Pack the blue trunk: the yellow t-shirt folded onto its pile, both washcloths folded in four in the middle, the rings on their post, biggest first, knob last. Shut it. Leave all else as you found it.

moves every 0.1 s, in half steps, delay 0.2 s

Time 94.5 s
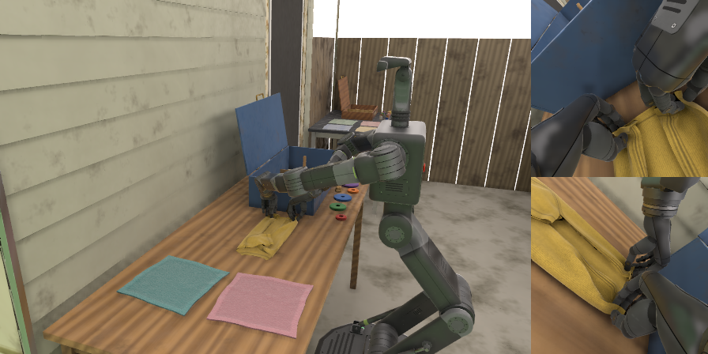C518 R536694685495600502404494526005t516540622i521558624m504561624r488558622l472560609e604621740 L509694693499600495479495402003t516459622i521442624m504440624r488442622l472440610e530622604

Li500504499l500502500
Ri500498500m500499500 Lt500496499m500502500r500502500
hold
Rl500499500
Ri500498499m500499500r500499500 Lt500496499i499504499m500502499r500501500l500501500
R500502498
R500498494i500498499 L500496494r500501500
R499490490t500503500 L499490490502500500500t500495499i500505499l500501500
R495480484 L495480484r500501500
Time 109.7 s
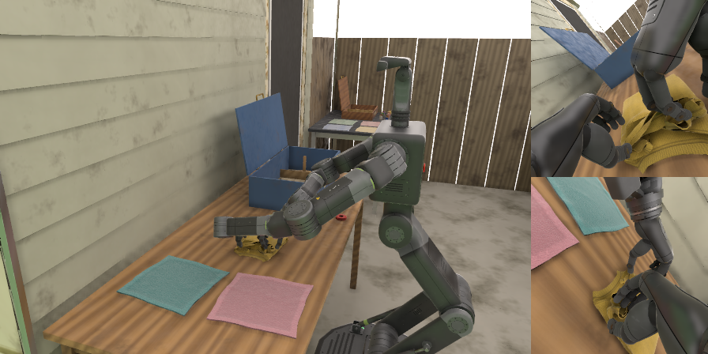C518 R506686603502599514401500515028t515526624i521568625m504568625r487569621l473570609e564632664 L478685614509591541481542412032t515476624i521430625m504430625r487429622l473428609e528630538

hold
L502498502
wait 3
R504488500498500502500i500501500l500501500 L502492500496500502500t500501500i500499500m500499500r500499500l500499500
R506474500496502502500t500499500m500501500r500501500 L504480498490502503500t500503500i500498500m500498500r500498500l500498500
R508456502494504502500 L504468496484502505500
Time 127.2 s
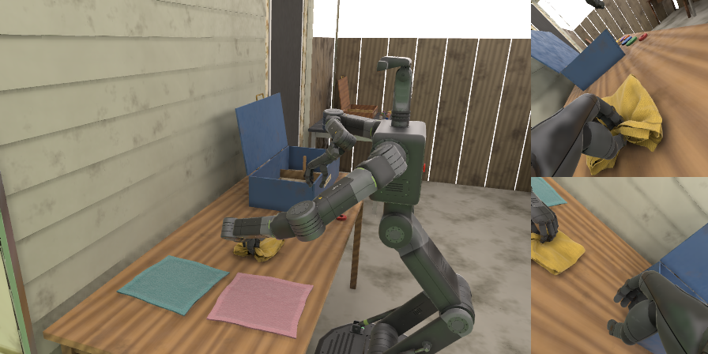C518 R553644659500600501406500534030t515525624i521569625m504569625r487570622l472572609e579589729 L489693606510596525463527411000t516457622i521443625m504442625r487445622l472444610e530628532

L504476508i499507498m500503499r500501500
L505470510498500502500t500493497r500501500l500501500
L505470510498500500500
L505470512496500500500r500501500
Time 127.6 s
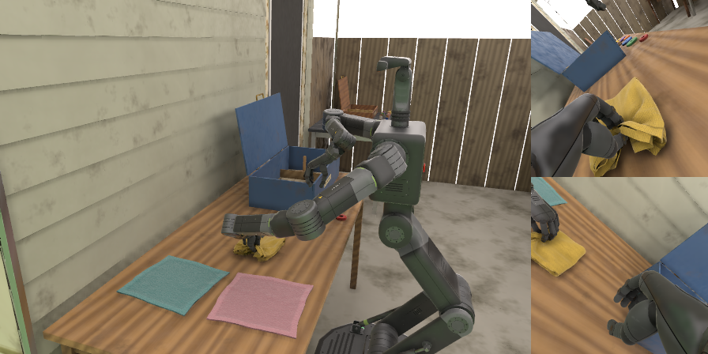C518 R553644659500600501406500534030t515525624i521569625m504569625r487570622l472572609e579589729 L490690607509596525463526411000t516457622i521443625m504443624r487447622l472445610e530626531

L507472514496500502500
L507472516
L507472516498500502500
L507472516498500502500e492480498
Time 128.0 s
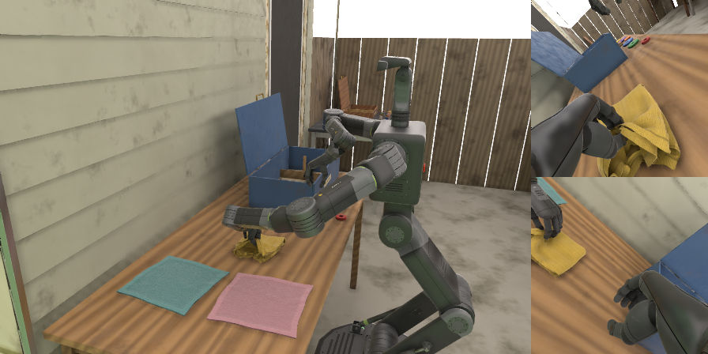C518 R553644659500600501406500534030t515525624i521569625m504569625r487570622l472572609e579589729 L491684610509597522463524410000t516457622i521444625m504444624r487448622l472446610e529624530

L507476516496500502500
L507480516
L507484514498500500500
L505488510
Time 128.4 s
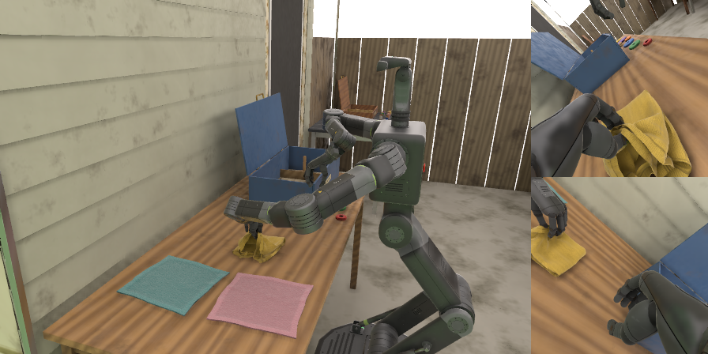C518 R553644659500600501406500534030t515525624i521569625m504569625r487570622l472572609e579589729 L492679613508598521462522410000t516457622i521444625m504444624r487448622l472446609e528620529

L504494506
L502498504
hold
hold
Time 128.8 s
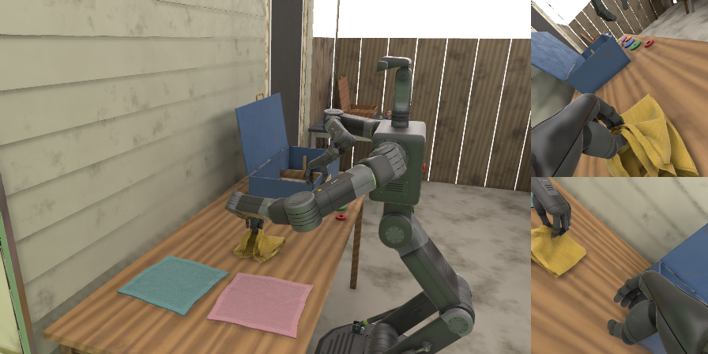C518 R553643659500600501406500534030t515525624i521569625m504569625r487570622l472572609e579589729 L493676615508598520462521410000t516457622i521444625m504444624r487448622l472446609e527619530

hold
L500504496
L498508492502500500500
L497512488506500498500
L495516484510500497500
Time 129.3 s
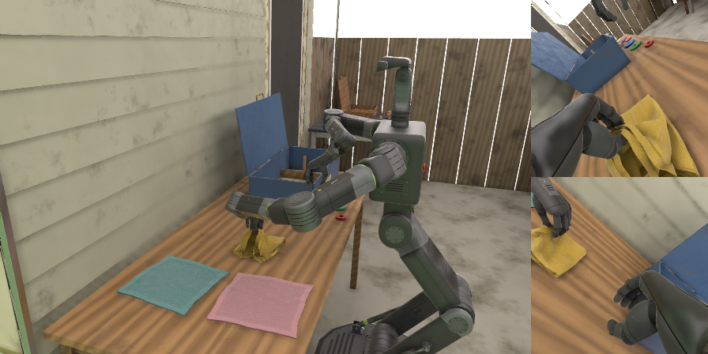C518 R553644659500600501406500534030t515525624i521569625m504569625r487570622l472572609e579589729 L492677615508598520462521410000t516457622i521444625m504444624r487448622l472446609e527619530

L493520482510500495500
L493524480512500495500
L493526480512500495500
L493528478514500495500
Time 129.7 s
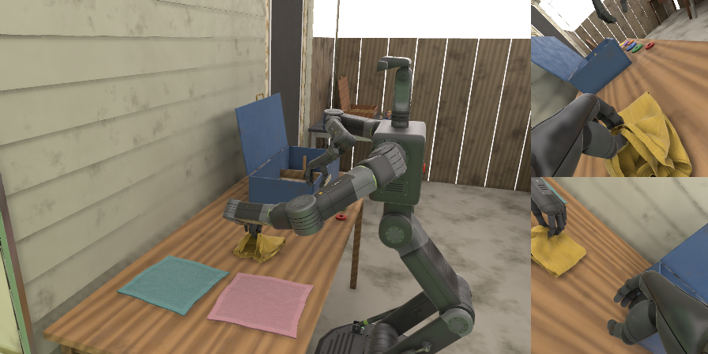C518 R553644659500600501406500534030t515525624i521569625m504569625r487570622l472572609e579589729 L491680611510596526463528411000t516457622i521444625m504444624r487448622l472446609e529622529

L495528480514500495500
L493528482514500495500
L495526484514500495500
L497522486512500495500
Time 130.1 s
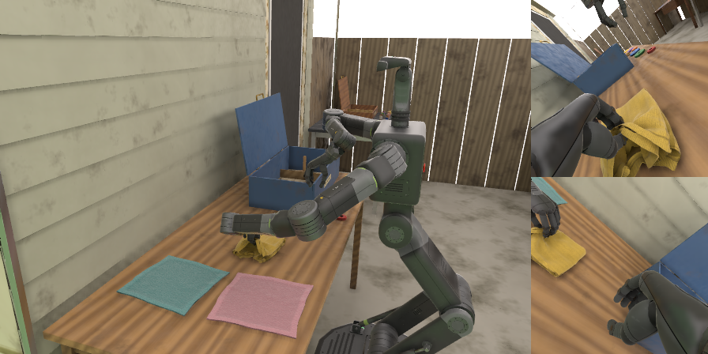C518 R553644659500600501406500534030t515525624i521569625m504569625r487570622l472572609e579589729 L490685608514593535464538415000t516457622i521443625m504444624r487448622l472446609e530626529

L497518490510500497500
L496514492506500496500t500493498
Lt500495499i500505498m500501500
L500500498498500500500t500496499
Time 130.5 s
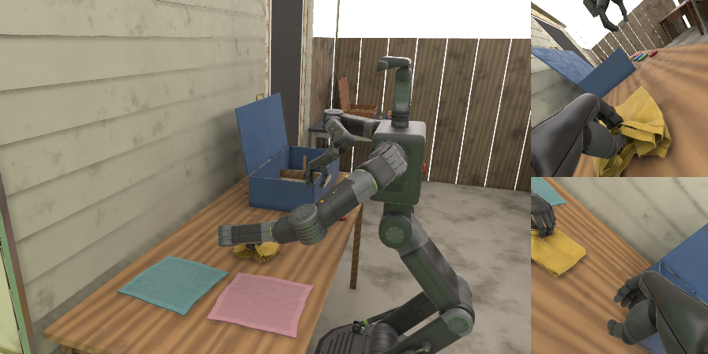C518 R553643659500600501406500534030t515525624i521569625m504569625r487570622l472572609e579589729 L489689605517589542466546418000t516457622i521443625m504444624r487448622l472446609e532630532

L500496498496500502500t500499500i500503499m501500500r500498500l500498500
L500496496496500502500t500505501i500499500m500498501r500495500l500495500
L500496496496500502500t499511502i500495501m500494501r500492499l500491500
L500498498496500502500t499509501i500497500m500497500r500494500l500494500
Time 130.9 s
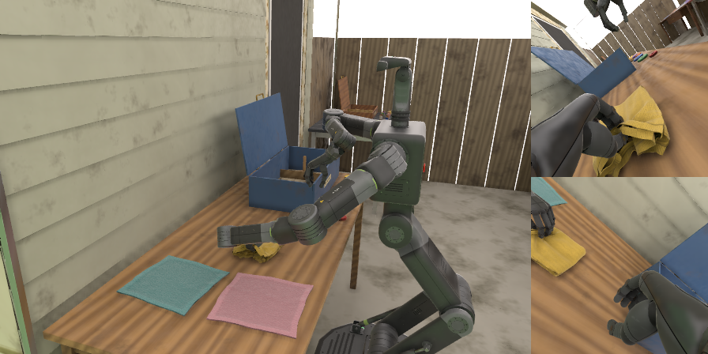C518 R553644659500600501406500534030t515525624i521569625m504569625r487570622l472572609e579589729 L489688605517589542466545418000t516458623i521443625m504444625r487447622l472445609e531631532

L500496498496500504500t500510501i500493500m500493500r500491500l500493500
L500498498496500502500t500502500i500499500m500499500r500497500l501498500
L500498496496500502500t500506500i500494500m500494500r500493500l501493500
L500498498496500502500t500502500i500498500m500498500r500498500l500497500
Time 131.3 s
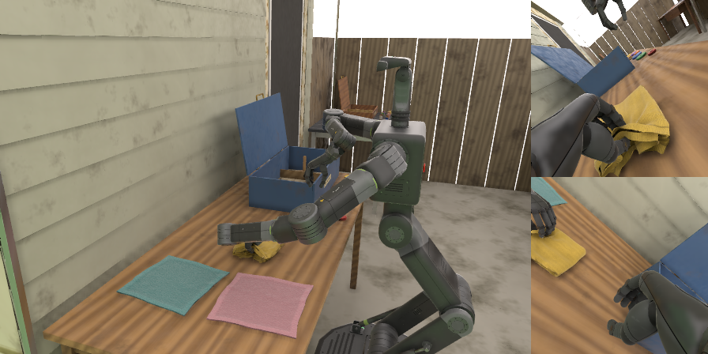C518 R553644659500600501406500534030t515525624i521569625m504569625r487570622l472572609e579589729 L488688604515591539465542416016t515469624i521438625m504438625r487438622l472436610e531630531

L500496498496500502500t500507500i500493500m500493500r500493500l500492500
L500496498496500502500t500502500i500498500m500498500r500498500l500498500
L498496496496500502500t500507500i500493500m500493500r500493500l500493500
L498496498496500502500
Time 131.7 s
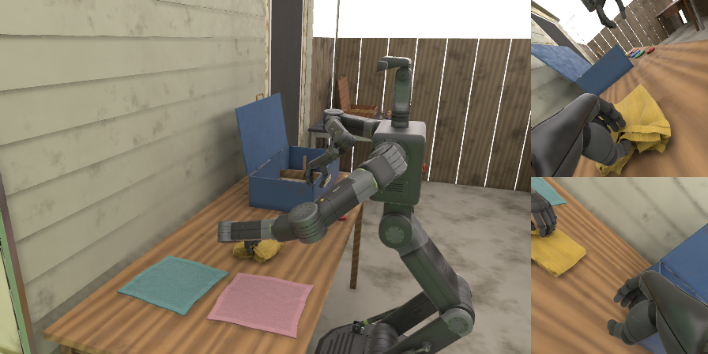C518 R553644659500600501406500534030t515525624i521569625m504569625r487570622l472572609e579589729 L488687603515592537465540415025t515473624i521433625m504433625r487433622l472430610e531629530

L500498500i500496500
hold
hold
hold
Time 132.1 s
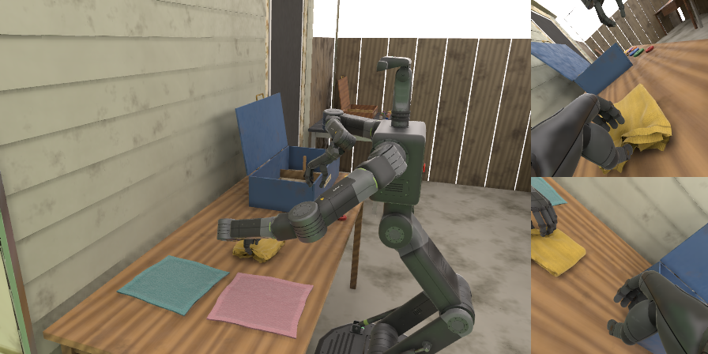C518 R553644659500600501406500534030t515525624i521569625m504569625r487570622l472572609e579589729 L488687603514593535464538414036t515479624i521428625m504427625r487427622l472425610e531628530

hold
L502492504496500502500
L504480506492500504500e495478490
L507466512488500505500e493468486
L509462519484500507500
L512468529481500509500
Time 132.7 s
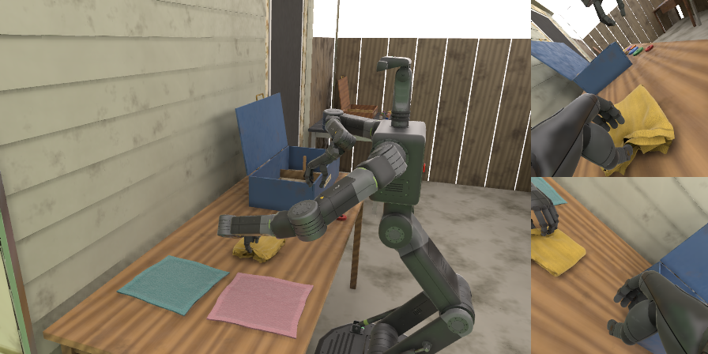C518 R553643659500600501406500534030t515525624i521569625m504569625r487570622l472572609e579589729 L488684604513594532464534413036t515479624i521428625m504427625r487427622l472425610e531626529

L514478537479500509500
L517488547482500507500
L521492555482500507500
L522496559484500507500
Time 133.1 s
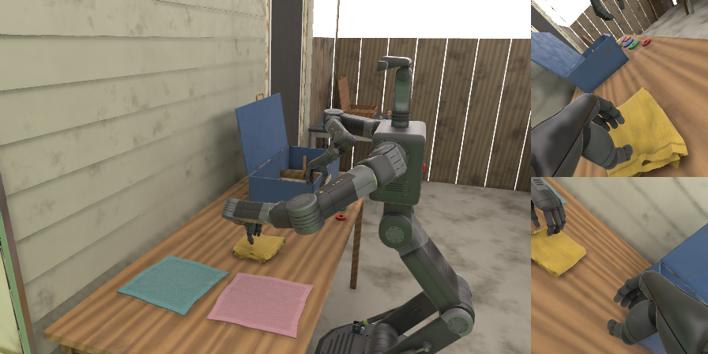C518 R553644659500600501406500534030t515525624i521569625m504569625r487570622l472572609e579589729 L490679609508598519462521410036t515479624i521428625m504427625r487427622l472425610e529620527

L524496564484500507500e476484537
L522498565484500507500
L524500566483500509500
L522504561484500507500
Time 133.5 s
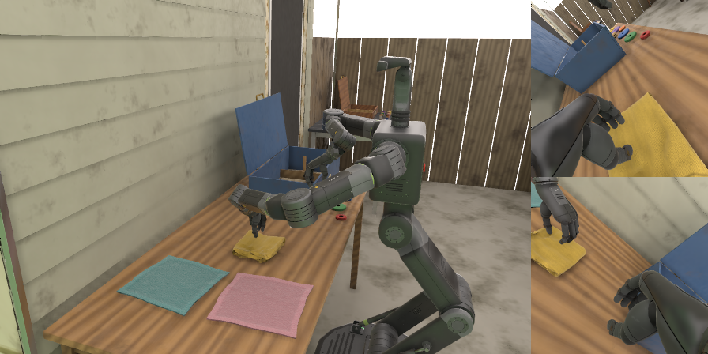C518 R553644659500600501406500534030t515525624i521569625m504569625r487570622l472572609e579589729 L494678620503600508462508408036t515479624i521428625m504427625r487427622l472425610e525618533

L521508557484500507500
L519512551486500507500
L517516543488500505500
L514516533492500504500
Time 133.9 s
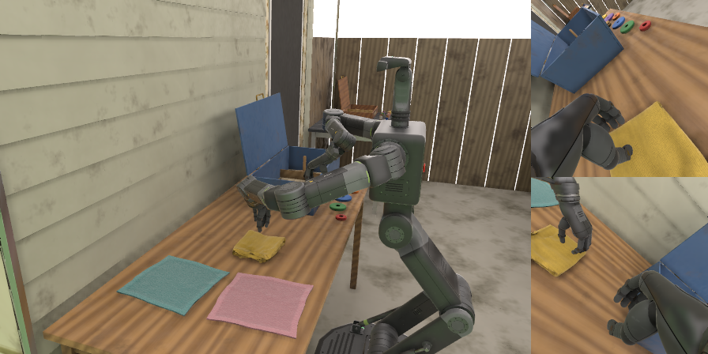C518 R553644659500600501406500534030t515525624i521569625m504569625r487570622l472572609e579589729 L498679632498600496462496408036t515479624i521428625m504427625r487427622l472425610e521616543

L509514523494500504500
L503508512
hold
hold
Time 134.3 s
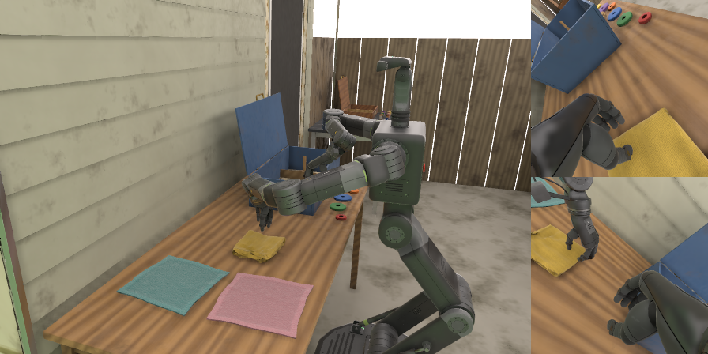C518 R553644659500600501406500534030t515525624i521569625m504569625r487570622l472572609e579589729 L500681637495599490462489408036t515479624i521428625m504427625r487427622l472425610e519616551

hold
L502504498e498494500
L502508500
L502514500
L500518500498502500500
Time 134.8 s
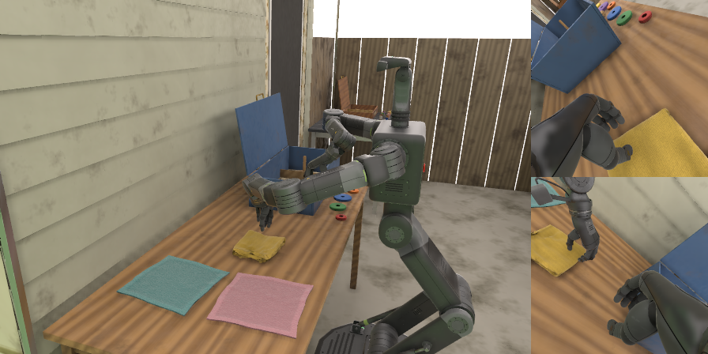C518 R553644659500600501406500534030t515525624i521569625m504569625r487570622l472572609e579589729 L500682638495599490462489408036t515479624i521428625m504427625r487427622l472425610e519616551

L500522500
L502524500
L502526500
L502524500498502502500
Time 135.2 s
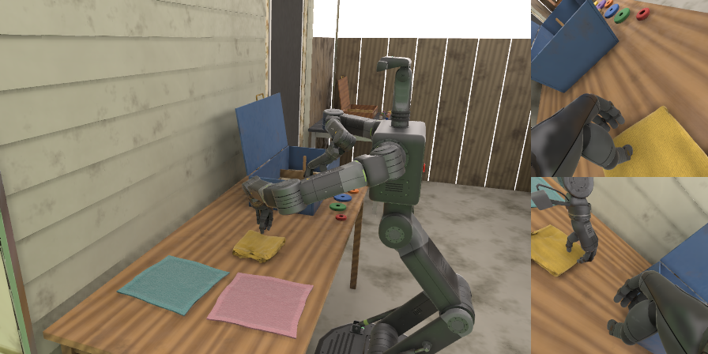C518 R553644659500600501406500534030t515525624i521569625m504569625r487570622l472572609e579589729 L500685638495599489461488409036t515479624i521428625m504427625r487427622l472425610e519617553

L502524500
L502526500
L500524500
L500520500
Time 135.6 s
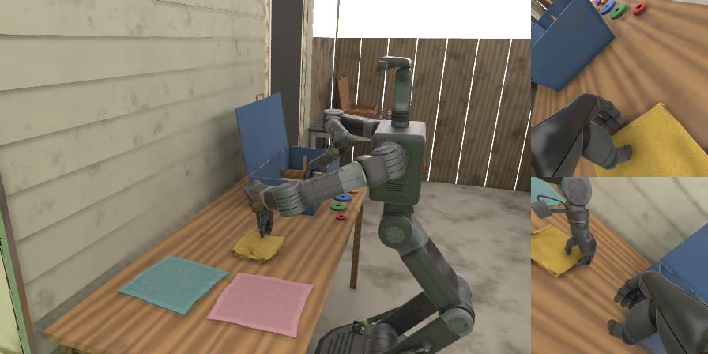C518 R553644659500600501406500534030t515525624i521569625m504569625r487570622l472572609e579589729 L500690638495599489460487409036t515479624i521428625m504427625r487427622l472425610e519619554

L500514500
L500512500
hold
L502504500
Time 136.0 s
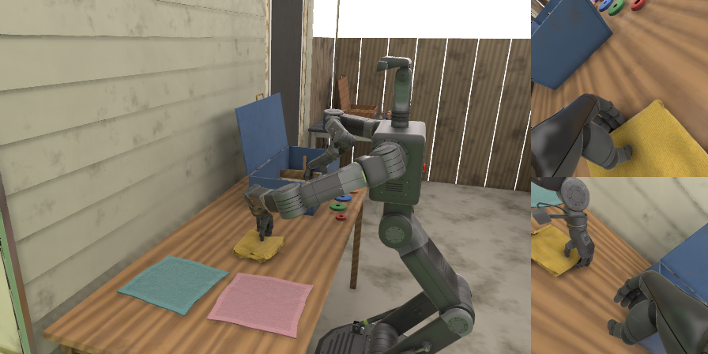C518 R553644659500600501406500534030t515525624i521569625m504569625r487570622l472572609e579589729 L500693638495599488460487409036t515479624i521428625m504427625r487427622l472425610e520621555

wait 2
L500504498t500497500i500501500r500505500l500505500
L500504496t501493499i500503500m500502500r500506500l500506500
L500504494t501488498i500506499m500503499
L500504494498500500500t501485497i500508499m500504499r500503500l500503500
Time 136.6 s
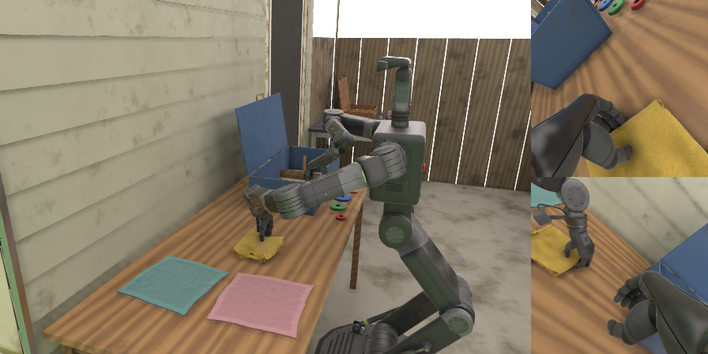C518 R553644659500600501406500534030t515525624i521569625m504569625r487570622l472572609e579589729 L500693638494599489460487409036t515478624i521428625m504427625r487429622l472427610e520621555

L500504496t501487497m500504499r500502500l500502500
L500504498498500502500i500505499m500504500r500503500l500503500
Lt501493498i500504499m500504500r500503500l500503500
L500504496m500503500r500503500l500503500
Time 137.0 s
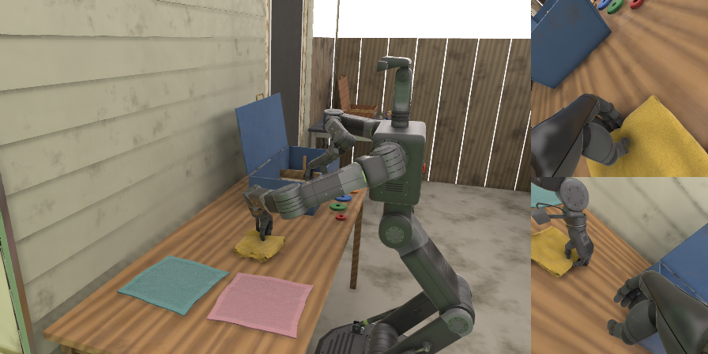C518 R553644659500600501406500534030t515525624i521569625m504569625r487570622l472572609e579589729 L500694637494599488460486409017t516466622i521436624m504432624r487434622l472432610e520621555

L500504496498500500500t500495499i500503499r500503500l500503500
L500504496i500503500m500502500
L500504498498500500500t500496500r500502500
L500504496t501495500i500503500m500503500r500502500l501502500
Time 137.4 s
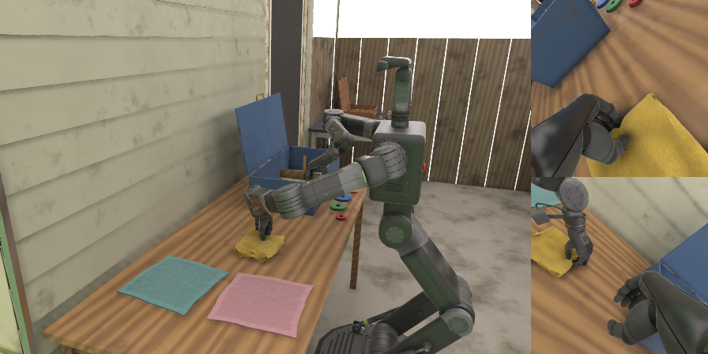C518 R553644659500600501406500534030t515525624i521569625m504569625r487570622l472572609e579589729 L500694636493599487460485409011t516463621i521438624m504435624r487437622l472435610e520621554

Lt501495499i500504499r500502500
Lt501494498i500505499m500504499r500503500l500503500
Lr500503500
Lm500503499
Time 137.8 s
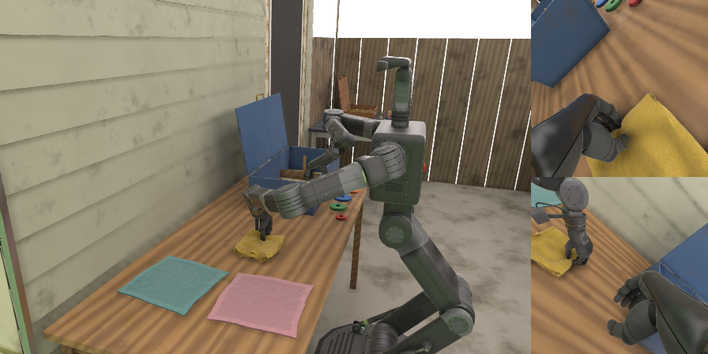C518 R553644659500600501406500534030t515525624i521569625m504569625r487570622l472572609e579589729 L499694636493599486460485409008t516461622i521440624m504437625r487439622l473438610e520621554

Lt500494499i500504499l500501500
hold
Lm500502500r500501500l500501500
Lt501493498i499505499m500503500r500502500l500502500
hold
Lr500502500
Lt501492497i500506498m500503499r500502500l500501500
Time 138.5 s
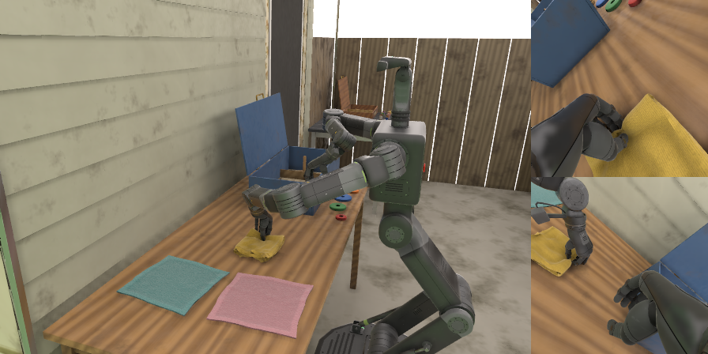C518 R553644659500600501406500534030t515525624i521569625m504569625r487570622l472572609e579589729 L499694636493599486460485409005t516460622i521441625m504440625r487442622l472441610e520621554

hold
Ll500501500
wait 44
L500498498
L500490496
L498480492502500498500
L499470488506500498500
L497460486508500498500e498478472
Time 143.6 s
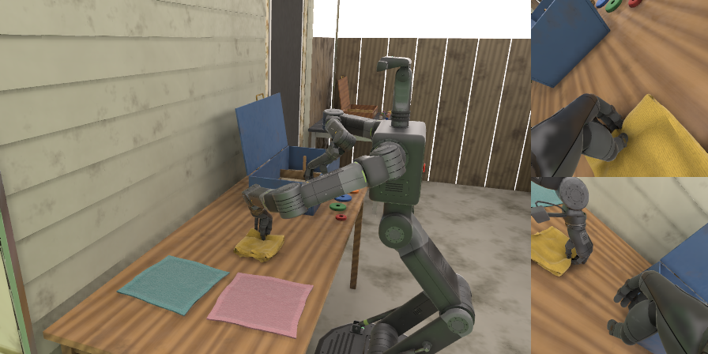C518 R553644659500600501406500534030t515525624i521569625m504569625r487570622l472572609e579589729 L499693636493599486460485409003t516460622i521442625m504441624r487444622l472443610e520620554

L495454484506500498500
L493454480504500496500
L493454478504498496500
L492456473504498498500
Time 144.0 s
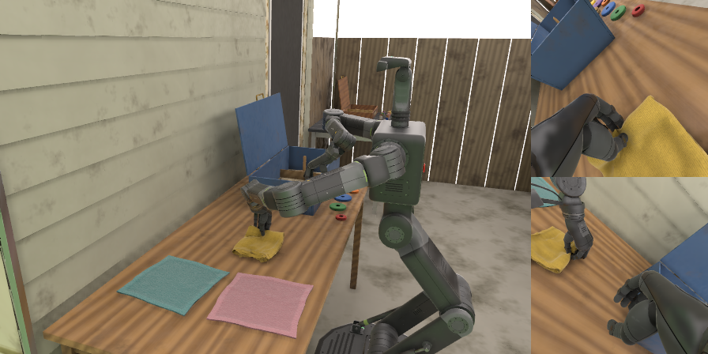C518 R553644659500600501406500534030t515525624i521569625m504569625r487570622l472572609e579589729 L499686633495599490460489409003t516459622i521442625m504441624r487444622l472443610e519617549

L492458473504498498500
L490458473504500498500
L490458471504500498500
L490458471504500498500
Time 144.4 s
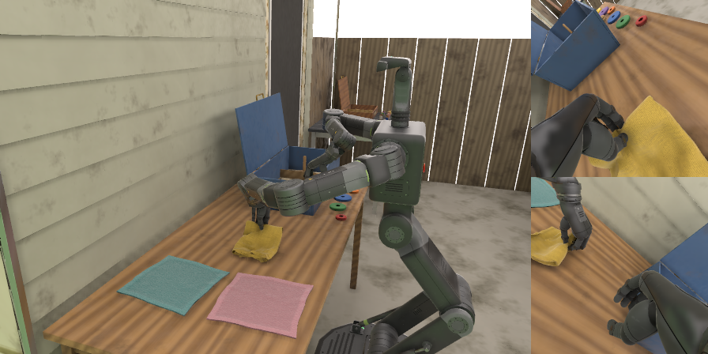C518 R553643659500600501406500534030t515525624i521569625m504569625r487570622l472572609e579589729 L497677628496600493461492408003t516459622i521442625m504441624r487444622l472443610e520614543

L492458471504498498500
L492456473504496498500
L493454476
L493454476502494498500e505474476
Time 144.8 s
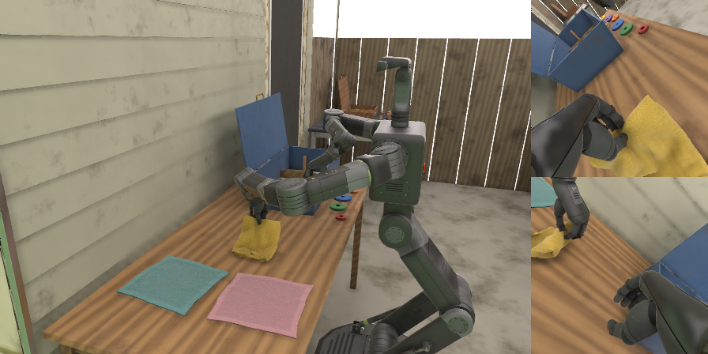C518 R553644659500600501406500534030t515525624i521569625m504569625r487570622l472572609e579589729 L495669623497600496461495408003t516459622i521442625m504441624r487444622l472443610e521611538

L493452478502492498500
L491454475502492498500
L493452478502492498500
L495454482502492498500
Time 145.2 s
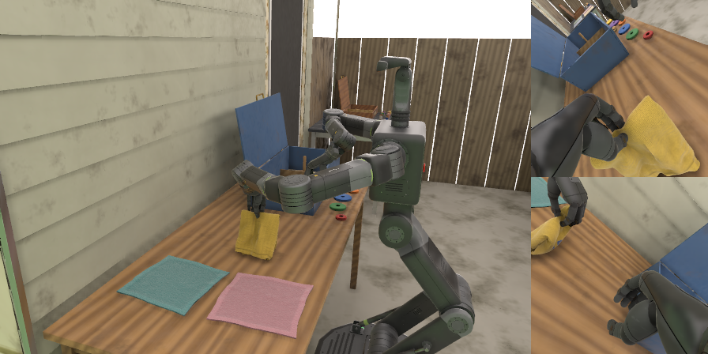C518 R553643659500600501406500534030t515525624i521569625m504569625r487570622l472572609e579589729 L493659618498600498465497406003t516459622i521442625m504441624r487444622l472443610e522606533

L495454486502492500500r500501500
L498458492502490500500t501493498
L500462498502486500500
L502464500500482500500
